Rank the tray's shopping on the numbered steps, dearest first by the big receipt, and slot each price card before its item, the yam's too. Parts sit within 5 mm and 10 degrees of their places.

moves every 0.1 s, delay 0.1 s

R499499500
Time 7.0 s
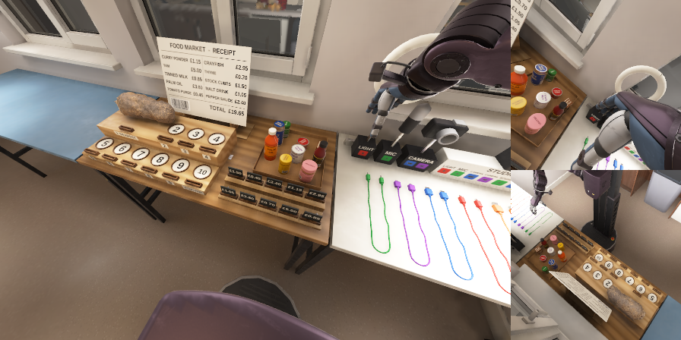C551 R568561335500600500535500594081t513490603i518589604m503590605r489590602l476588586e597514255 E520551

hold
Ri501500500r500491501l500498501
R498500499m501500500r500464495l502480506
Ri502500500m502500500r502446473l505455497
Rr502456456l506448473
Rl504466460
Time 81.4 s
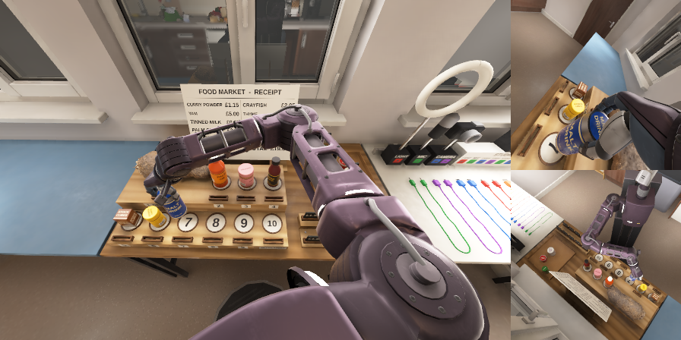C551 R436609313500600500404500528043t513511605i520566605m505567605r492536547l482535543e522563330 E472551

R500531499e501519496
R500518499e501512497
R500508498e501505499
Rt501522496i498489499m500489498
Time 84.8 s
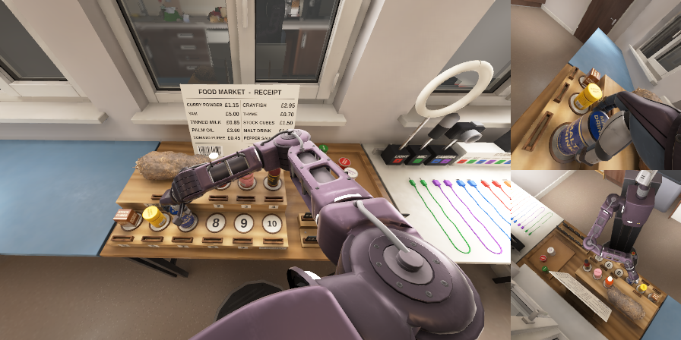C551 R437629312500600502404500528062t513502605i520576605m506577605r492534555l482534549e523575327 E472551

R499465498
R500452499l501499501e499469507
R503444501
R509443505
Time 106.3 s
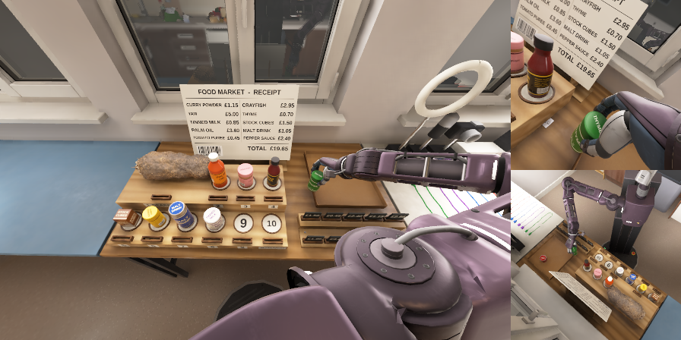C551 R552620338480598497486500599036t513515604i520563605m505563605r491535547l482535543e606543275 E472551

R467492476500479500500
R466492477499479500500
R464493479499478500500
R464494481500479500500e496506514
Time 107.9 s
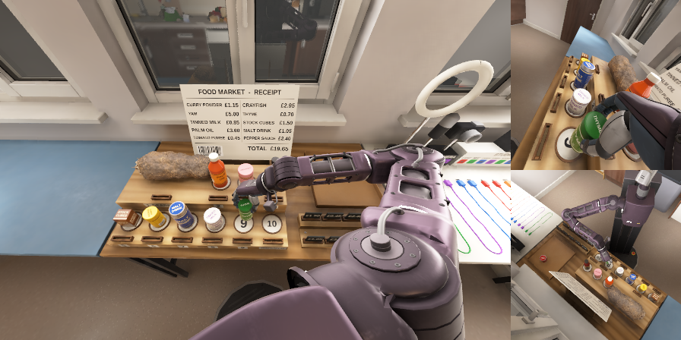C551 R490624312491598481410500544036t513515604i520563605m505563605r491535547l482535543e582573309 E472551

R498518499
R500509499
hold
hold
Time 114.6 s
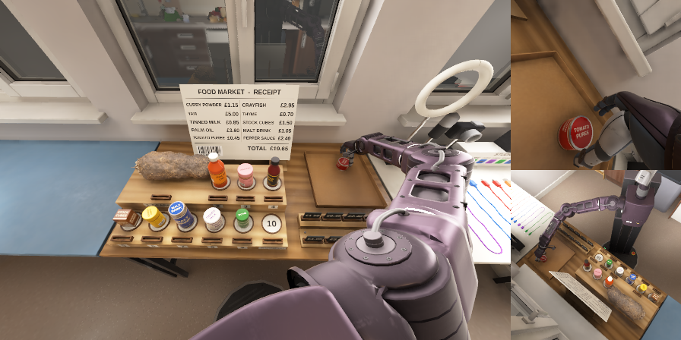C551 R604643385521598501493500600071t513498604i520581605m505581605r491534555l482532550e590568303 E472551

R499514499t500507500i500494500m500494500
R498519499t500513500i500488500m500488500
R498518499i500488500m500488500
R498515498t500506500i500494500m500493500
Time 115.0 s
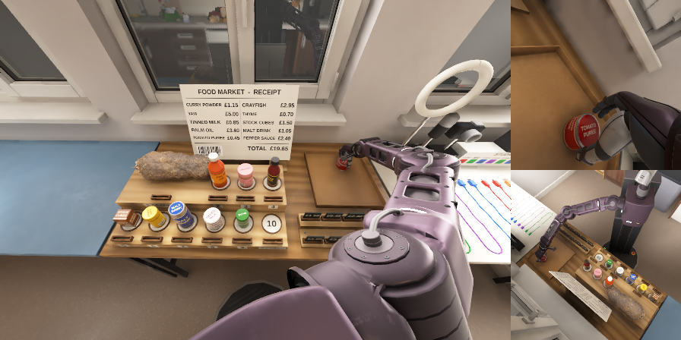C551 R604649385521598501493500600055t513506605i520573605m505573605r491534555l482532550e588571304 E472551

R499512498t500505500i500499500m500499500
Rt501512499i499496500m500496499r500500498l500501498
Rt501519498i499492500m500492499l501500498
R498500499m500492498r500500497
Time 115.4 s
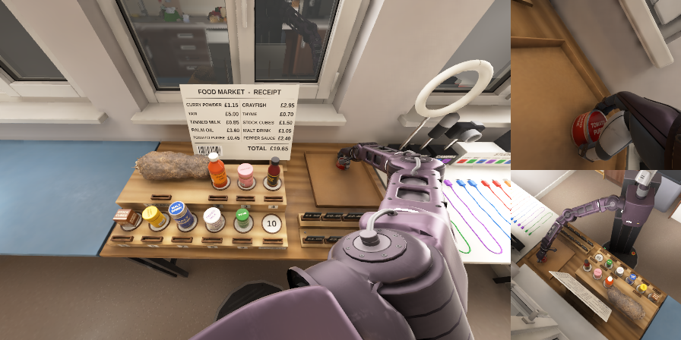C551 R604653385521598501493500600050t513509604i520571605m505571605r491534554l482533549e585576305 E472551

Rt501519497i499489499m500490498l501501498
Rr500500498l501500498
Rr500500498
Rt502519497r500500498l500500498
R498493499
R496482498r500500498l500500498
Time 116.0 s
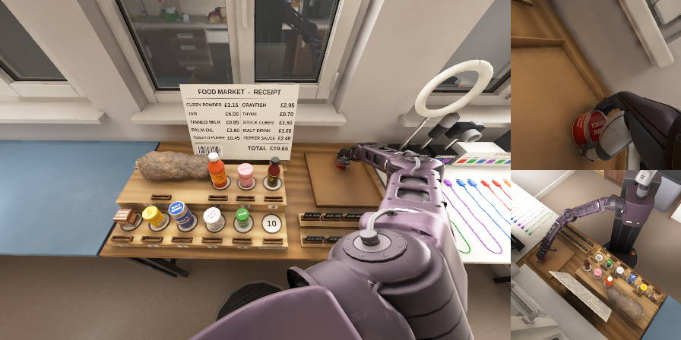C551 R604653385521598501493500600048t512509604i520570605m505570605r492533551l483533545e585576305 E472551

R489467496500499500500
R478456492
R467453487500496500500r500501499l500501499
R459457483500491500500
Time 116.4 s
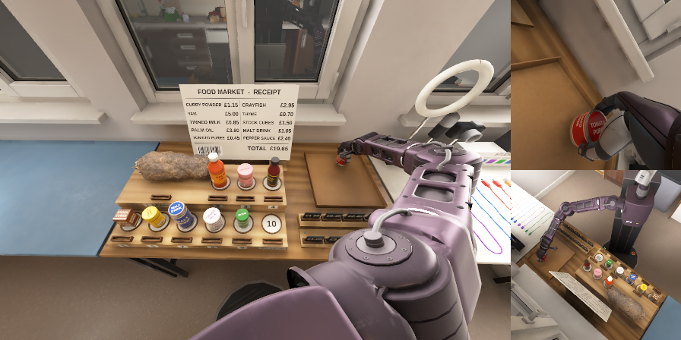C551 R599640383521598502492500600048t513509604i520570605m505570605r492533549l482533544e591566302 E472551

R456465482500485500500
R457473482500481500500
R461479482500479501500r500501499l500501500
R463482482499479501500
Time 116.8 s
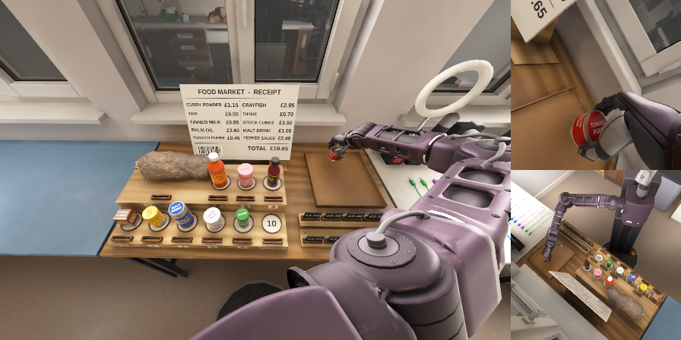C551 R583627377521598506472500596048t513509604i520570605m505570605r492534548l482534543e597556295 E472551

R465484481499478500500
R465486481500478500500
R466488480500478501500
R467489480500478501500r499501499e504496493
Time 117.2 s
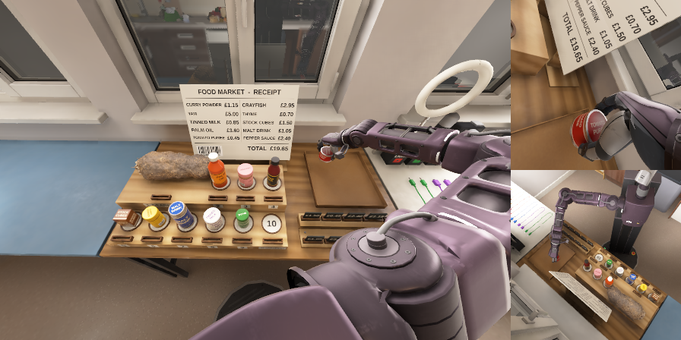C551 R569621370518598512446500584048t513509604i520570605m505570605r492535548l482535543e600551291 E472551

R468489479499478500500e503497495
R469489478500479500500e503498495
R469490477500479500500
R469491476500478500500
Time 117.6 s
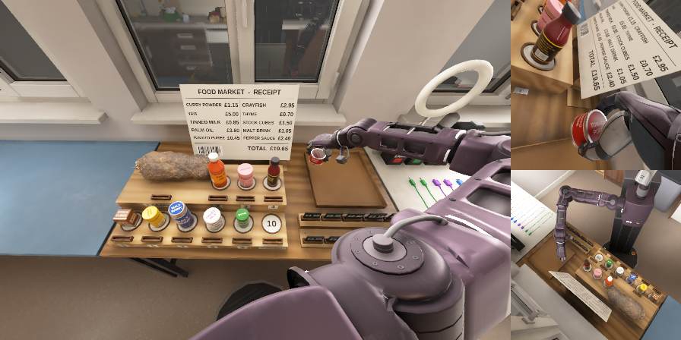C551 R557617362514598516424500565048t513509604i520570605m505570605r491536547l482535543e601549289 E472551

R470491476499478500500
R472491476499479500500
R472491475499479501500
R473491474500479501500
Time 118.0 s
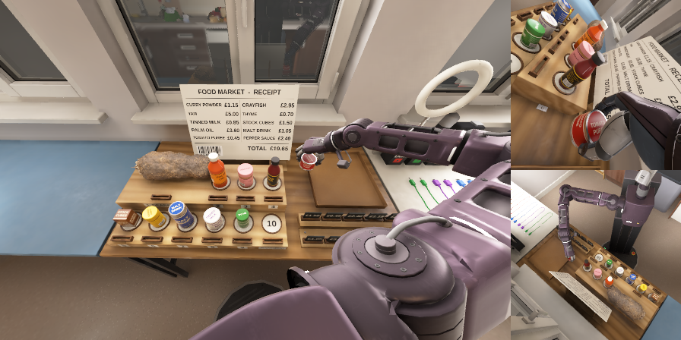C551 R546614353509598519408501540048t513509604i520570605m505570605r491536547l482535543e601548288 E472551

R473491474500479500500
R474492473500479500500
R475494472499478500500
R476495471499478500500
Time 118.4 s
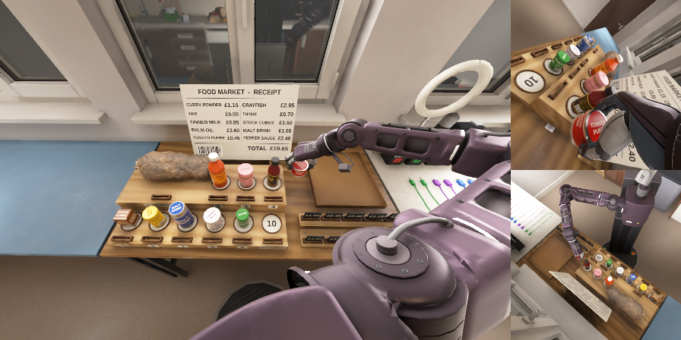C551 R536611343503598521401500512048t513509604i520570605m505570605r491536547l482535543e602548288 E472551

R476496471500479500500
R476496470500479500500
R476499468500479500500
R475502464499479500500
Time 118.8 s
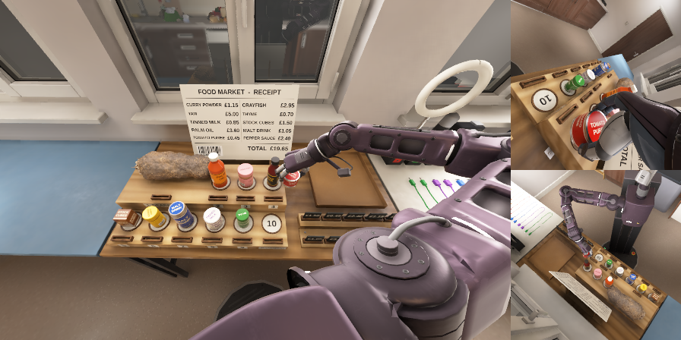C551 R527609331497598521402500482048t513509604i520570605m505570605r491536547l482535543e601549289 E472551

R474509460499482500500
R473519457500486500500
R478532463500492500500
R485545475
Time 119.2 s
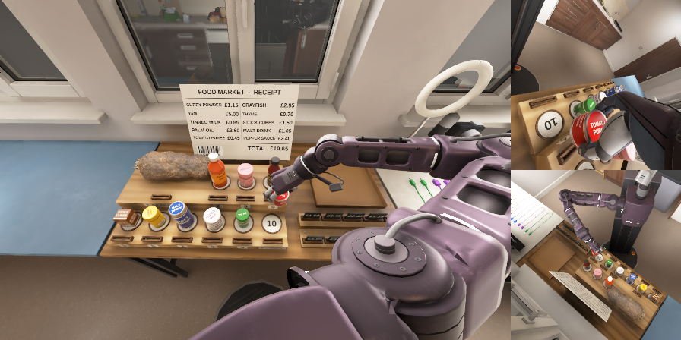C551 R517615316492598520408501461048t513509604i520570605m505570605r491536547l482535543e599552293 E472551

R492552487
R497551495
R499542498
R499532499
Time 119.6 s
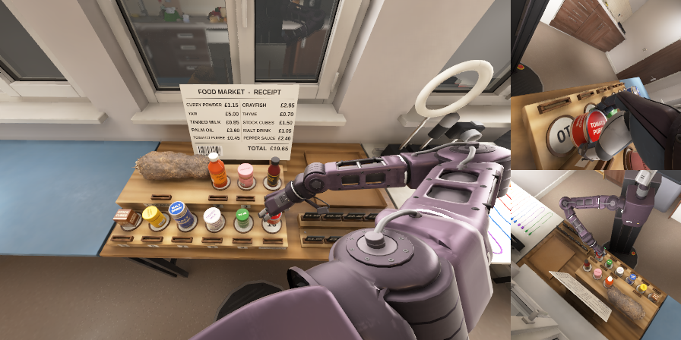C551 R514634311492598519409500460048t513509604i520570605m505570605r491536547l482535543e595561298 E472551

R499519499
hold
hold
hold
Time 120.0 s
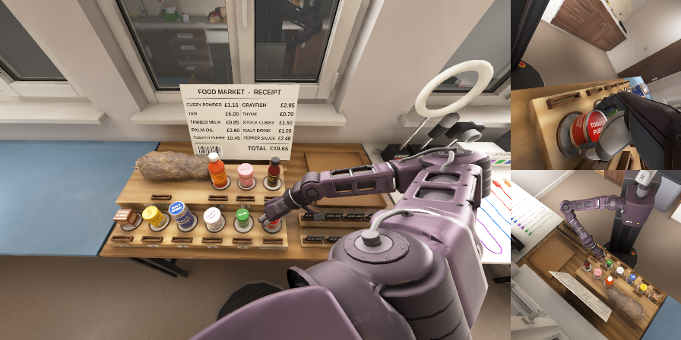C551 R514641311492598519409500460048t513509604i520570605m505570605r491536547l482535543e593565300 E472551

hold
hold
R500500500
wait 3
R499504500498500500500
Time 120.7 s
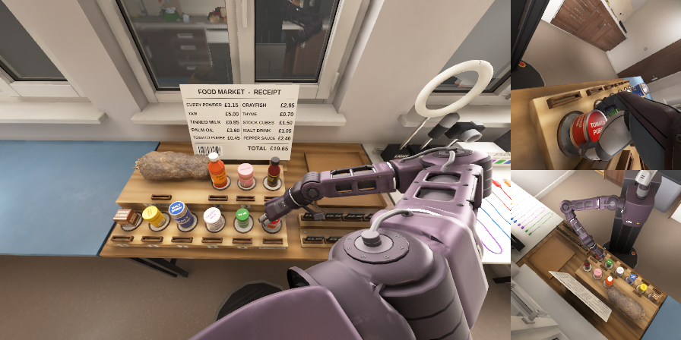C551 R514641311492598519409500460048t513509604i520570605m505570605r491536547l482535543e593565299 E472551

R498509500496500500500
R498512500
R499511499t500514498i499493499m501493499
R499507499500500499500t500505500i500498500m500498500
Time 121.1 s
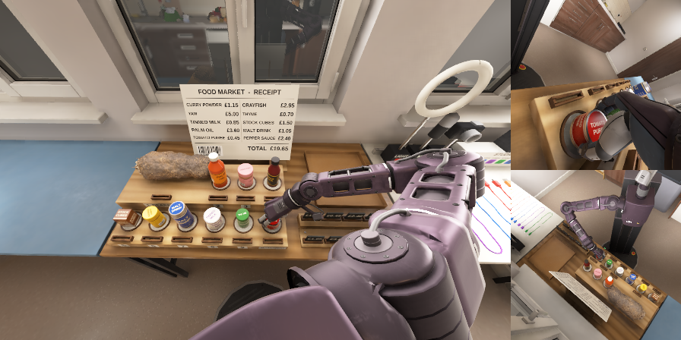C551 R514644311492598515409499460048t513509604i520570605m505570605r491536547l482535543e592567300 E472551

Rt500499500i500501500m500501500
R499501500t500497500i500503500m500503500
Rt500495500i500505500m500505500
Rt500492500i500508500m500508500r500500503l500500501
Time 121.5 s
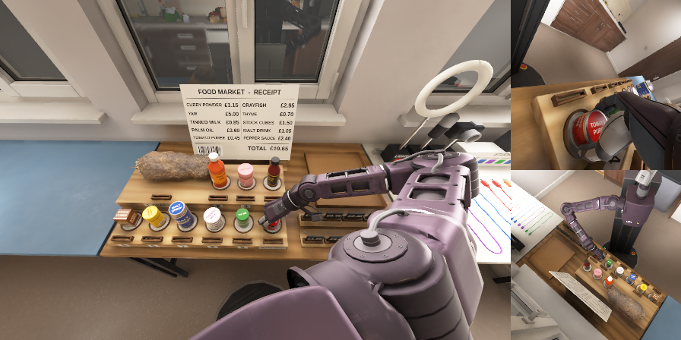C551 R514646311493599516409499460052t513507604i520572605m505572605r491536547l482535543e592568301 E472551

Rt500494500i500504500m500505500r500499503l500498505
Rt500497500m500502500r500498506
Rr500499503l500499502
Rr500501503l501500501
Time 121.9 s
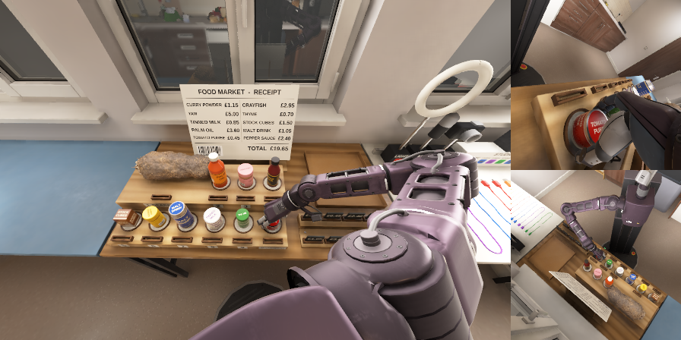C551 R514646311493599515409499460065t513501604i520578605m505578605r491535551l481533547e592568301 E472551

Rt500501500r500500502l501500501
Rl501499502
Rl500500501
Rr500500501l500500501
R499494499r500500501l500500501
R499484499
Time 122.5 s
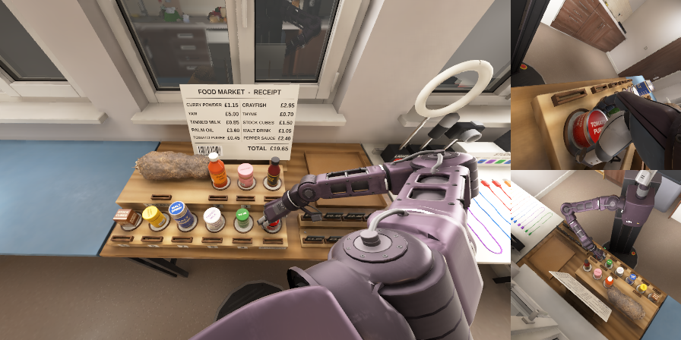C551 R514646311493599515409499460064t513501604i520577605m505578605r491534554l482533549e592568301 E472551

R499471500
R499459500
R499454499
R499455499
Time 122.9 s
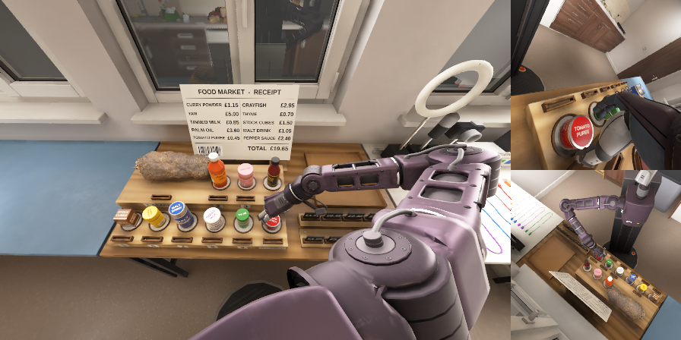C551 R514634311493598516408499460064t513501604i520577605m505578605r491534555l482532550e594563299 E472551

R499462499
R499471500
R499482500
R498491499
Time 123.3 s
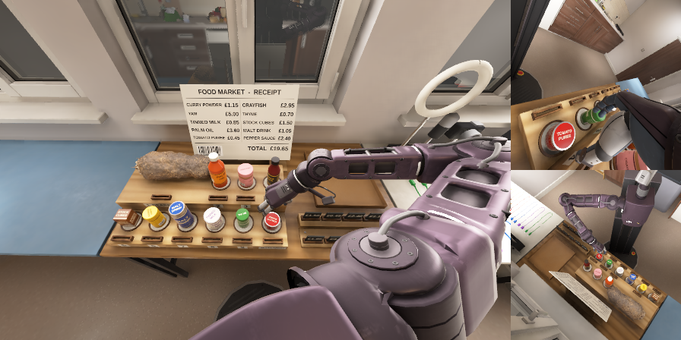C551 R514620311493598516409500460064t513501604i520577605m505578605r491534555l482532550e597557296 E472551

hold
hold
R499501500
hold
B500500499
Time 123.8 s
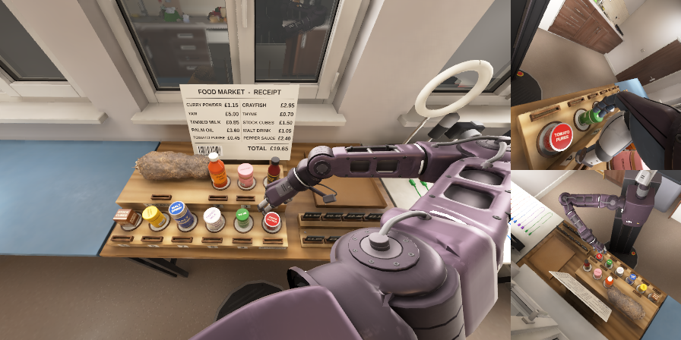C551 R514619311493599516409499460064t513501604i520577605m505578605r491534555l482532550e597556296 E472551

B497504492
B493512479
B487521464
B483528450
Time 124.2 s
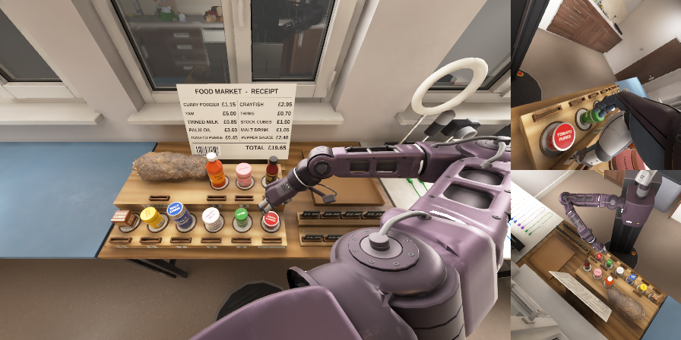C551 R514619311492599515409499460064t513501604i520577605m505578605r491534555l482532550e596556294 E472551

B480534439
B478539432
B477542426
B477542426
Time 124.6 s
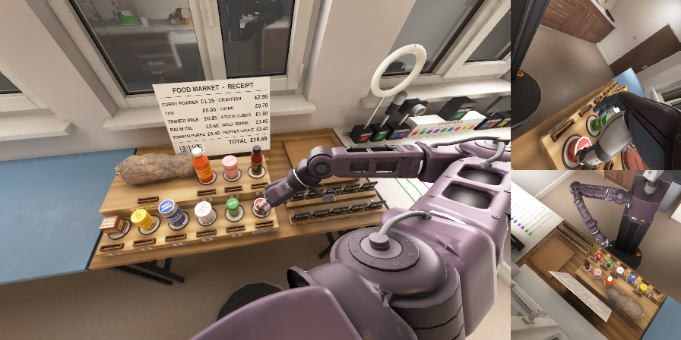C551 R514619311492599515409499460064t513501604i520577605m505578605r491534555l482532550e596556296 E472551

B478540429
B479537435
B482531444
B486524456
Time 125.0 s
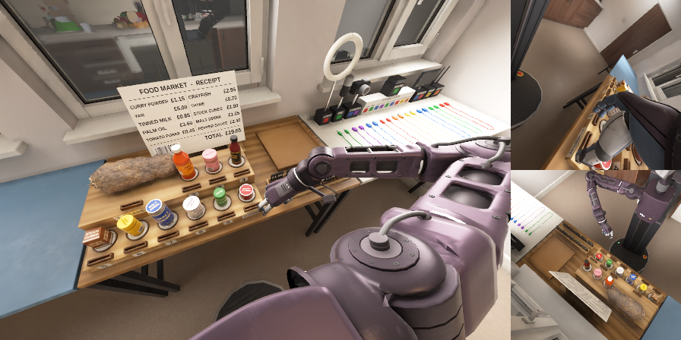C550 R514619311492598516409499460064t513501604i520577605m505578605r491534555l482532550e597556297 E472551

B490516471
B495508486
hold
hold
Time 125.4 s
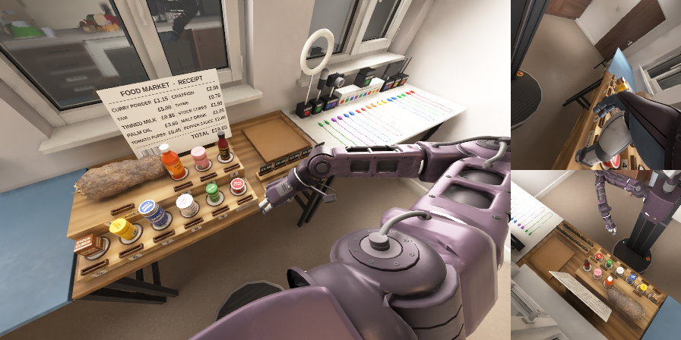C550 R514619312493598516408499460064t513501604i520577605m505578605r491534555l482532550e597556297 E472551

hold
hold
hold
hold
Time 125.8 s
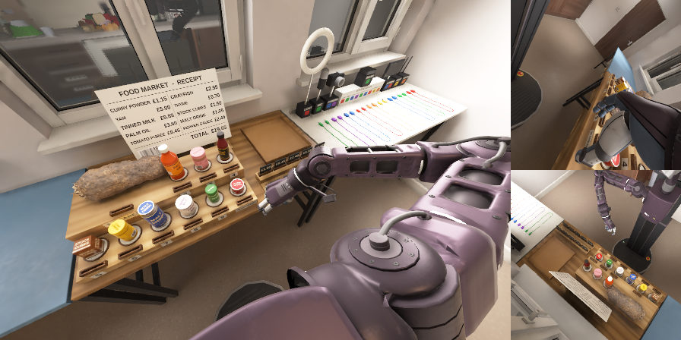C551 R514619311493599515409499460064t513501604i520577605m505578605r491534555l482532550e597556296 E472551

hold
hold
R499504500e500504499
R499512499e500511500
R499520499e500518500
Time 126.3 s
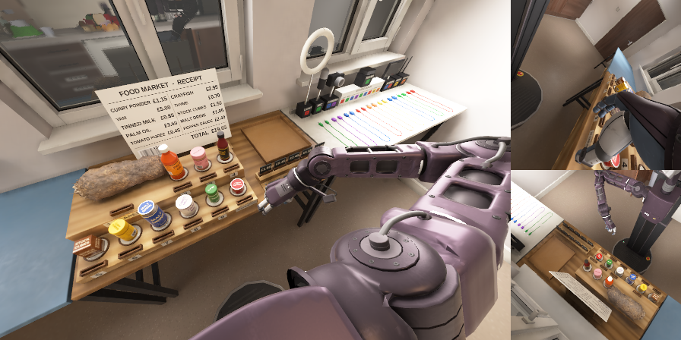C551 R514619311493599515409499460064t513501604i520577605m505578605r491534555l482532550e597556296 E472551

R499523499e500521500
R499521500e500522499
R499514500e501516499
hold
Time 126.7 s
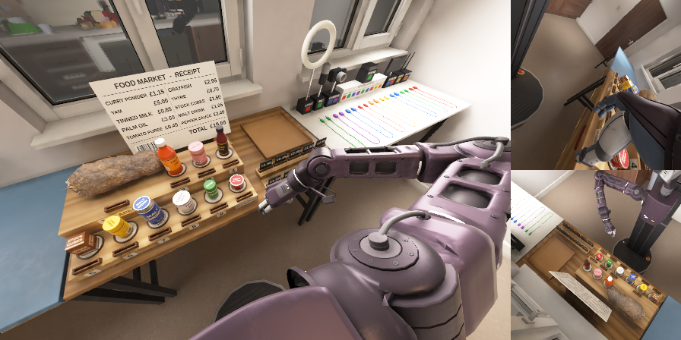C551 R514620311493599515409499460064t513501604i520577605m505578605r491534555l482532550e597556296 E472551

hold
hold
hold
hold
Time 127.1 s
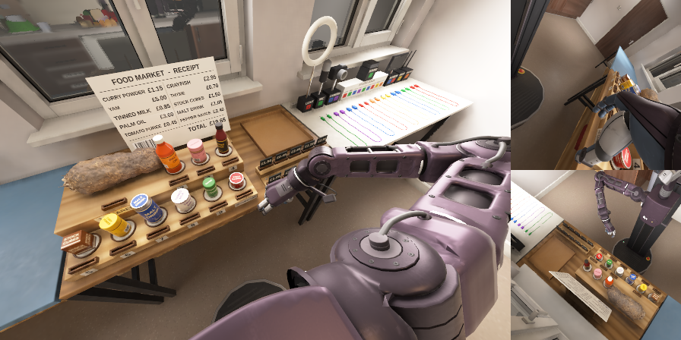C551 R514619311493599515409499460064t513501604i520577605m505578605r491534555l482532550e597556296 E472551

E507496
E528486
E556472
E575463
E573464
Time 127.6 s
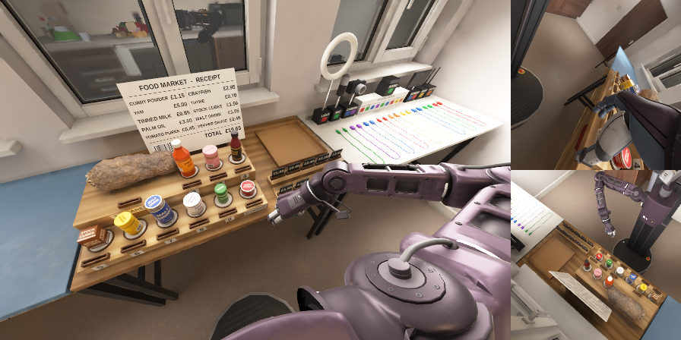C547 R525620308495599516404499472064t513501604i520577605m505578605r491534555l482532550e605557282 E480547

E551475
hold
hold
hold
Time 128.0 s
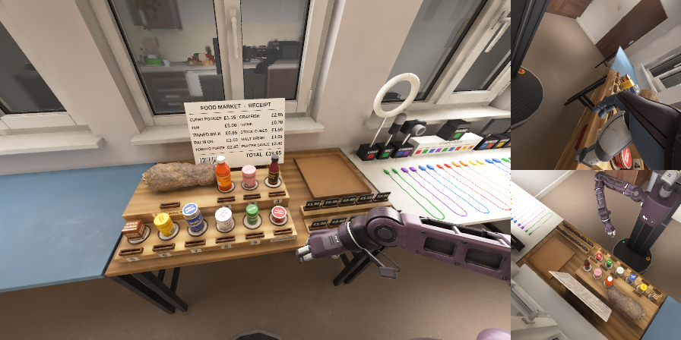C541 R541623299498599517400499493064t513501604i520577605m505578605r491534555l482532550e613559257 E492541

hold
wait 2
R507495505
R517491511500502500500t500507500i500494500m500494500
R528491518499507501500t500513500i500488500m500488500
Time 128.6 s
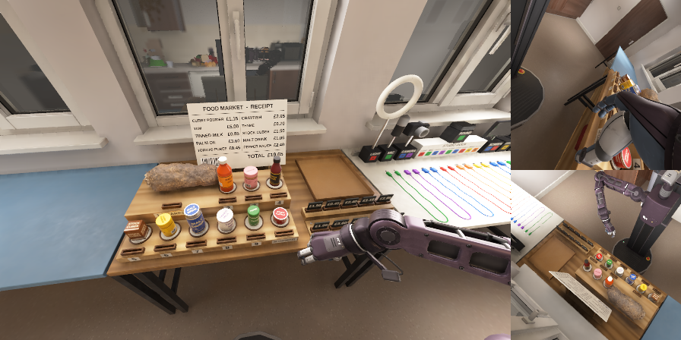C540 R542622299498599517400499494064t513501604i520577605m505578605r491534555l482532550e614559255 E492540

R533495521498513503500i500488500m500488500
R533499521497517504500t500511500i500488500m500488500
R530501519496519504500t500510500i500489500m500488500
R528501517496519504500t500509500i500495500m500495500
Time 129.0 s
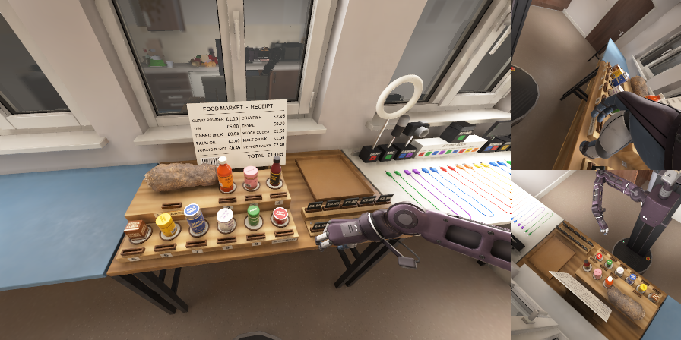C540 R554620307497599515400496509038t513514604i520565605m505565605r491534555l482532550e614555251 E492540

R527501517497519504500t500503500i500495500m500495500
R527502517497519503500t500503500
R527502517497519503500t500503499i499496499m500496499
R527502517496520504500t500502500i500499500m500499500
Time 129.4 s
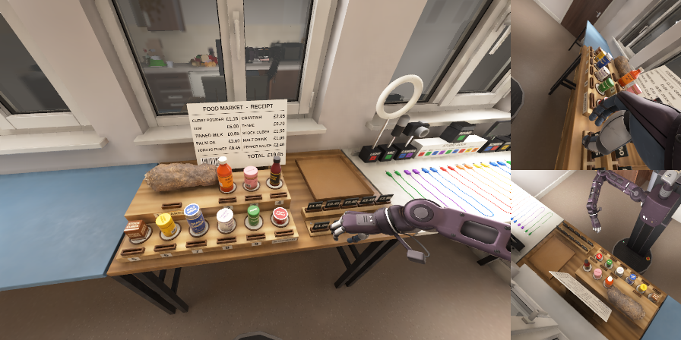C540 R565621314495599511407491535024t513521605i520557605m505557605r491534555l482532550e615552248 E492540

R527502517496520504500
R527503517496519504500
R527503517497519504500
R527503517497519504500
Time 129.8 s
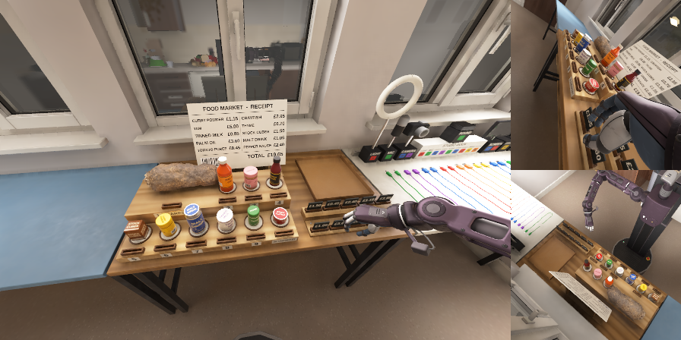C540 R576622320491599507420489559021t513523604i520556605m505556605r491534555l482532550e615552248 E492540

R527503516497519503500
R526503517496519503500
R526503517496519503500
R527503517497519504500
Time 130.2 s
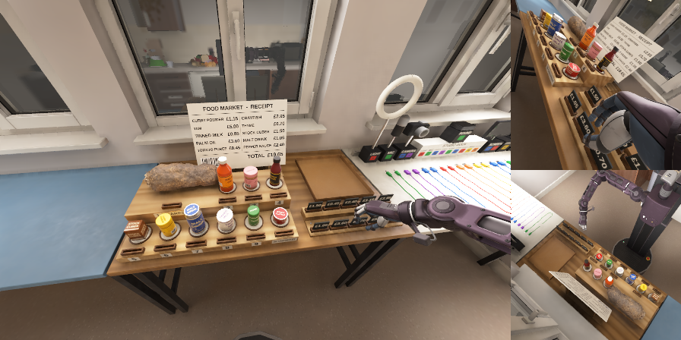C540 R588623327488599505438488578021t513523604i520556605m505556605r491534555l482532550e615553249 E492540

R527503516497519504500
R527504516497519504500
R527504517497519503500
R529505518497519503500
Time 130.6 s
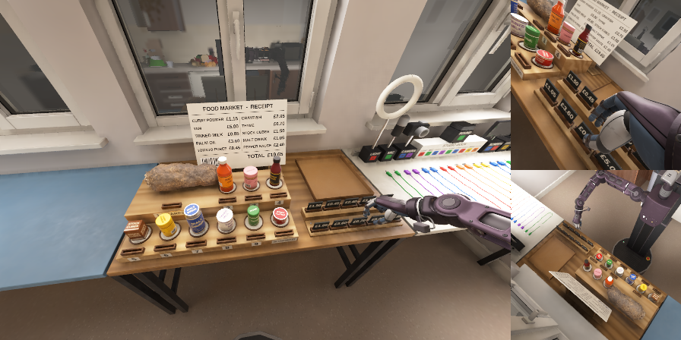C540 R598624333483598504461490592021t513523604i520556605m505556605r491534555l482532550e614556251 E492540

R530506519497518503500
R531508519497514503500
R529510518498509502500
R521512513
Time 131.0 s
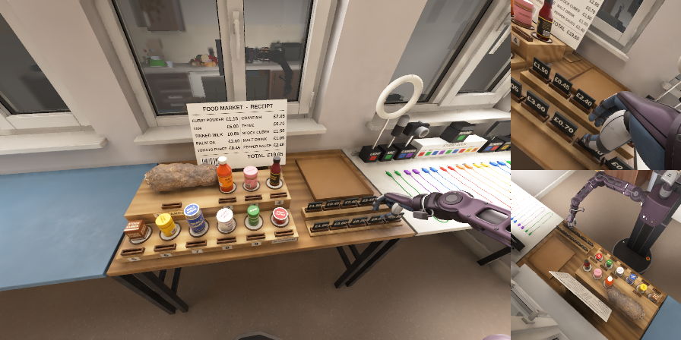C540 R611627341479598504484493598021t513523604i520556605m505556605r491534555l482532550e613560257 E492540

R511513507
R503508502
R500503500
hold
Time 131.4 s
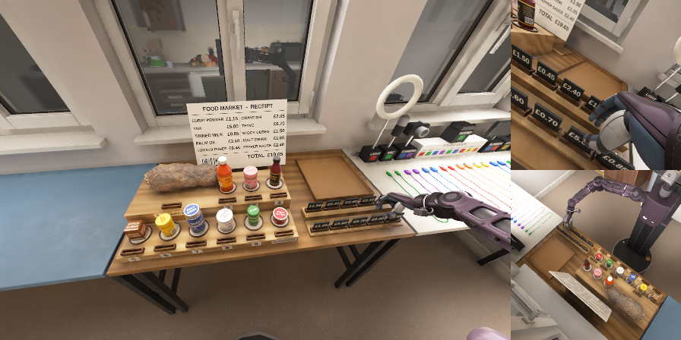C540 R617632344478597504488493599021t513523604i520556605m505556605r491534555l482532550e611566261 E492540

hold
hold
R498509498
R497518497t500505500i500495500m500495500
R497522498
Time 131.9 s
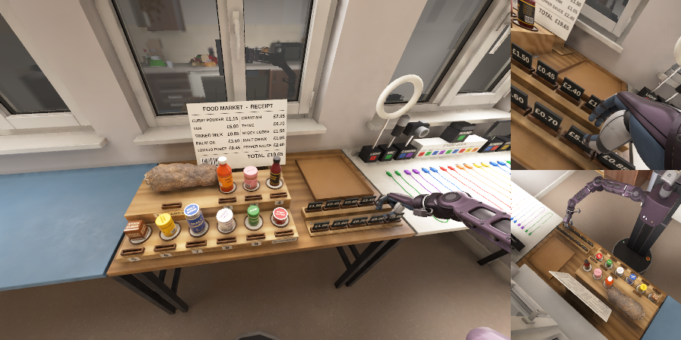C540 R617633344478597504488493599021t513523604i520556605m505556605r491534555l482532550e611566262 E492540

R498518499i500494500m500495500
R498510500t500505500i500494500m500495500
Rt500504500i500494500m500495500
Rt500504500i500494500m500495500
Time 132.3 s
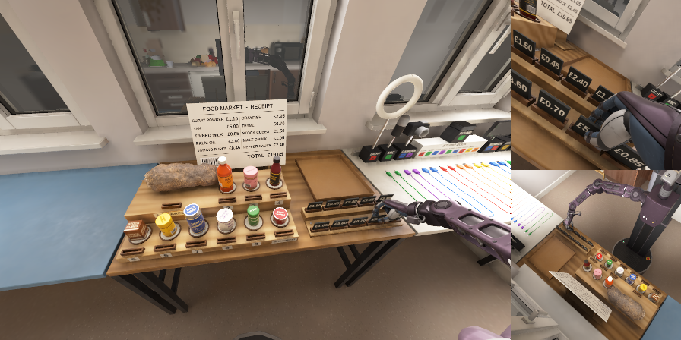C540 R616640344478597504488493599010t513528605i520550606m505550605r491534555l482532550e610570263 E492540

Rt500505500i500494500m500495500
Rt500501500i499498500m500495500
Rt500506498i499496498m500498498
Rt501512495i498494497m500496497r500500498l501501498
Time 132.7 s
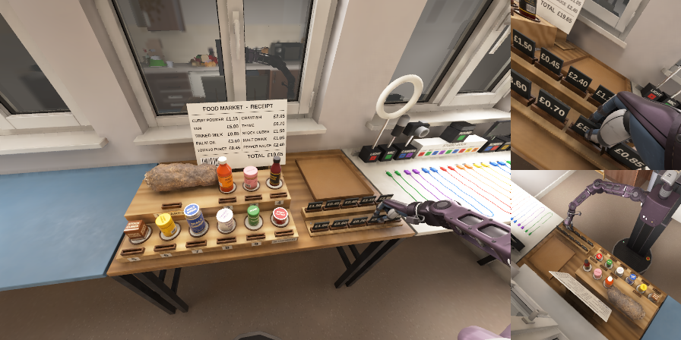C540 R616640344478598504488493599003t513530605i521545606m505545606r491534555l482532550e610570263 E492540

R499493499t502517493i498493497m500495496
R499482499i498493497r500500498
R498470500i498492497m499493497r500500498l501500498
R496461500t501514495r500500498
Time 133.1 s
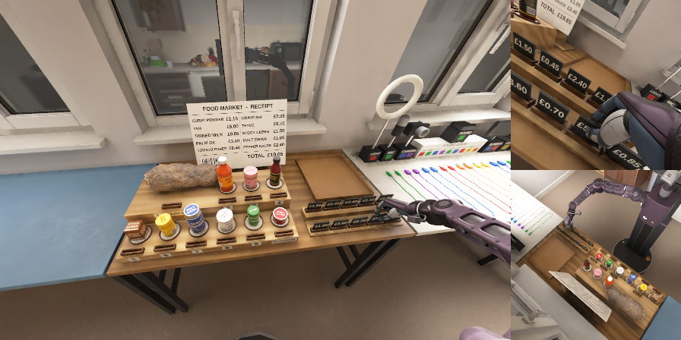C540 R616637343478598504488493599000t513532604i520545606m505545605r491534553l482533548e611568262 E492540

R486459500r500500498l500500498
R471462500
R456471501r500500498l500500498
R447478501
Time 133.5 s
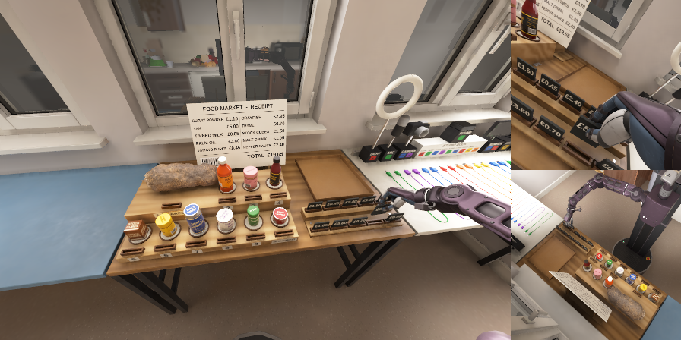C540 R611623344478598504488493599000t512532604i520545606m504545605r491534551l482533546e613561258 E492540

R442484502
R441488502500500501500r500501498l500501498
R440492502500500502500
R440493502
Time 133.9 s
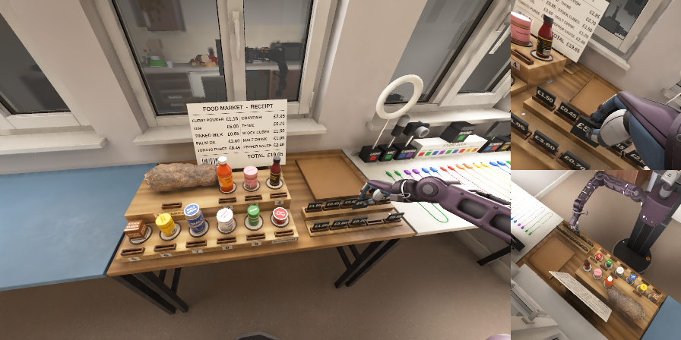C540 R590616345478598504487493599000t512532604i520545606m504545605r492534549l482533544e613558256 E492540

R440495502500500502500
R441496502499500502500r500501499l500501500
R441497502499500503500e491513524
R441497502e489511527
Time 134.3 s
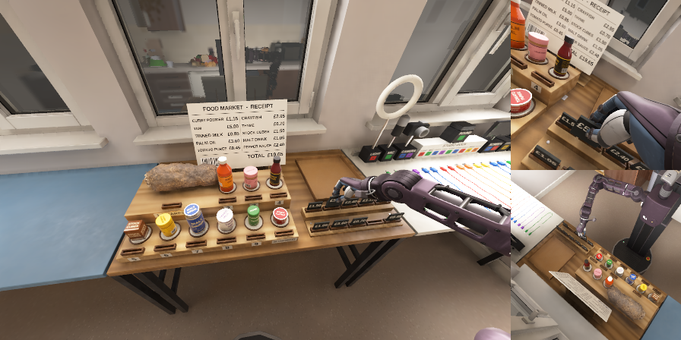C540 R566614345476597504487493599000t512532604i520545606m504545605r492535548l482534543e611563262 E492540

R440496502500500502500e486515529
R440497501500500502500e482517532
R441497501500500502500e478520533
R441497502500500502500e474519535
